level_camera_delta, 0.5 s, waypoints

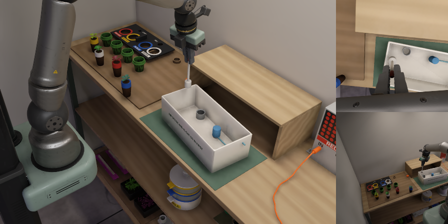R 74 688 1129, 12 98 13, 73 0 -69, 7. Base. Camera 921, 0 63 78, 100 0 0

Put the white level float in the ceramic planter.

R547507469500500500499 B500500500
